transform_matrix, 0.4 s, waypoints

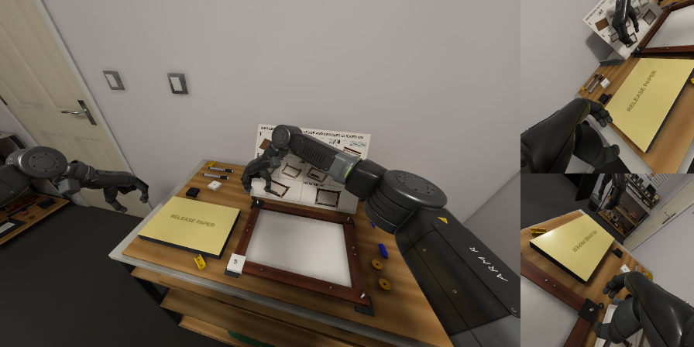R 618 9 115, -1 -9 -100, 24 97 -9, 51, tips 15 14 124, 24 80 125, 7 80 126, -10 40 66, -22 39 59. L 522 398 135, 0 0 -100, -79 61 0, 40, tips 15 -19 124, 24 -74 126, 7 -74 126, -10 -40 66, -21 -39 60. Base. Head 0 30. Camera 137 2 531, 81 0 -59, 0 -100 0
right matrix: -0.970 0.244 -0.010 0.618 0.243 0.966 -0.092 0.009 -0.013 -0.092 -0.996 0.115; gripper: 0.051; thumb: 0.015 0.014 0.124; index: 0.024 0.080 0.125; middle: 0.007 0.080 0.126; ring: -0.010 0.040 0.066; little: -0.022 0.039 0.059
left matrix: -0.613 -0.790 -0.002 0.522 -0.790 0.613 -0.003 0.398 0.003 0.000 -1.000 0.135; gripper: 0.040; thumb: 0.015 -0.019 0.124; index: 0.024 -0.074 0.126; middle: 0.007 -0.074 0.126; ring: -0.010 -0.040 0.066; little: -0.021 -0.039 0.060
base: 0.000 0.000 0.000
head: -0.002 0.523

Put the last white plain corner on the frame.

right matrix: -0.970 0.244 -0.009 0.618 0.243 0.966 -0.092 0.009 -0.014 -0.091 -0.996 0.115; thumb: 0.015 0.013 0.124; ring: -0.010 0.041 0.065; little: -0.021 0.039 0.059
left matrix: -0.613 -0.790 -0.001 0.522 -0.790 0.613 -0.001 0.397 0.002 0.000 -1.000 0.136; index: 0.024 -0.074 0.125; middle: 0.007 -0.075 0.126
base: -0.001 0.007 -0.034
head: -0.003 0.522
